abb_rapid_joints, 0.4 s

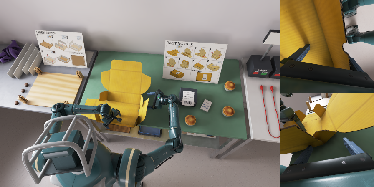R joints 41 38 -32 67 -69 80 -81, 543 -193 49, 8 90 -43, 100 -8 0, 102. L joints 69 22 -85 110 68 -92 145, 370 20 12, 5 -3 -100, -85 52 -5, 110. Torso joints 357. Base. Camera -50 -359 1220, 48 16 -86, 17 -98 -9
T_ROB_R: MoveAbsJ [41.4,37.6,-32.1,67.0,-69.0,79.6,-81.1], vmax, fine, tool0;
T_ROB_R: g_MoveTo 102.5;
T_ROB_L: MoveAbsJ [68.9,21.6,-85.3,109.8,68.1,-91.8,145.5], vmax, fine, tool0;
T_ROB_L: g_MoveTo 109.9;
Set_torso [356.7];
Set_base [0.0,0.0,0.0];

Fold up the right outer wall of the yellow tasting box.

T_ROB_R: MoveAbsJ [43.7,34.7,-30.8,62.8,-65.7,82.5,-83.2], vmax, fine, tool0;
T_ROB_R: g_MoveTo 109.8;
T_ROB_L: MoveAbsJ [69.4,22.0,-86.5,107.1,70.4,-91.2,132.5], vmax, fine, tool0;
Set_base [-0.1,-0.1,0.0];
